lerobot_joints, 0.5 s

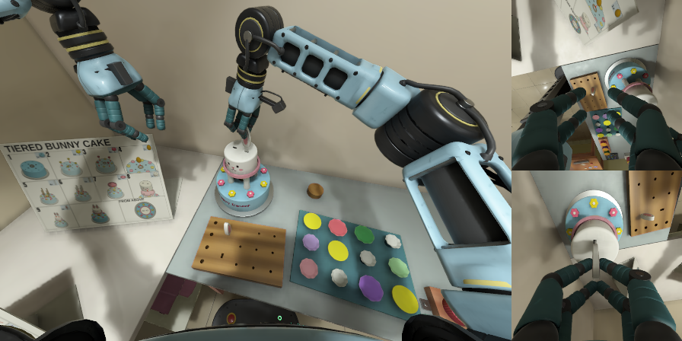R joints 101 9 -78 69 -83 93 87, 525 39 300, 8 23 -97, -90 43 2, 2, tips 19 -10 130, 19 8 130, -19 5 130, -19 -5 130. L joints 145 47 -126 92 -46 96 10, 443 233 362, -8 -16 -98, 89 -46 0, 29, tips 19 23 131, 19 -22 131, -19 -22 131, -19 23 131. Torso joints 682. Base. Camera 132 1 579, 66 -1 -75, -1 -100 0
{"right_j1.pos": 100.7, "right_j2.pos": 9.5, "right_j3.pos": -78.1, "right_j4.pos": 68.9, "right_j5.pos": -82.7, "right_j6.pos": 92.5, "right_j7.pos": 87.1, "right_grip.pos": 2, "right_thumb_x.pos": 18.7, "right_thumb_y.pos": -10.3, "right_thumb_z.pos": 129.8, "right_index_x.pos": 18.6, "right_index_y.pos": 8.4, "right_index_z.pos": 130.3, "right_middle_x.pos": -18.6, "right_middle_y.pos": 5.1, "right_middle_z.pos": 129.9, "right_ring_x.pos": -18.6, "right_ring_y.pos": -5.2, "right_ring_z.pos": 129.8, "left_j1.pos": 144.5, "left_j2.pos": 47.3, "left_j3.pos": -125.6, "left_j4.pos": 92.1, "left_j5.pos": -45.6, "left_j6.pos": 95.8, "left_j7.pos": 9.7, "left_grip.pos": 26, "left_thumb_x.pos": 18.6, "left_thumb_y.pos": 22.6, "left_thumb_z.pos": 131.2, "left_index_x.pos": 18.6, "left_index_y.pos": -22.3, "left_index_z.pos": 131.0, "left_middle_x.pos": -18.6, "left_middle_y.pos": -22.3, "left_middle_z.pos": 131.0, "left_ring_x.pos": -18.6, "left_ring_y.pos": 22.7, "left_ring_z.pos": 130.9, "t1.pos": 681.7, "forward.pos": 0.0, "left.pos": 0.0, "turn_left.pos": 0.0}

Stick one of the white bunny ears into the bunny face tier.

{"right_j1.pos": 99.6, "right_j2.pos": 10.1, "right_j3.pos": -78.7, "right_j4.pos": 70.0, "right_j5.pos": -83.3, "right_j6.pos": 91.4, "right_j7.pos": 87.3, "right_grip.pos": 0, "right_thumb_x.pos": 18.7, "right_thumb_y.pos": 2.9, "right_thumb_z.pos": 123.1, "right_index_x.pos": 18.6, "right_index_y.pos": -13.9, "right_index_z.pos": 117.1, "right_middle_x.pos": -18.6, "right_middle_y.pos": -14.3, "right_middle_z.pos": 118.4, "right_ring_x.pos": -18.6, "right_ring_y.pos": 14.3, "right_ring_z.pos": 118.3, "left_j1.pos": 144.5, "left_j2.pos": 47.3, "left_j3.pos": -125.6, "left_j4.pos": 92.0, "left_j5.pos": -45.6, "left_j6.pos": 95.8, "left_j7.pos": 9.6, "left_grip.pos": 26, "left_thumb_x.pos": 18.6, "left_thumb_y.pos": 22.8, "left_thumb_z.pos": 131.3, "left_index_x.pos": 18.6, "left_index_y.pos": -22.7, "left_index_z.pos": 131.6, "left_middle_x.pos": -18.6, "left_middle_y.pos": -22.7, "left_middle_z.pos": 131.6, "left_ring_x.pos": -18.6, "left_ring_y.pos": 22.8, "left_ring_z.pos": 130.8, "t1.pos": 681.6, "forward.pos": -0.2, "left.pos": -0.2, "turn_left.pos": 0.0}
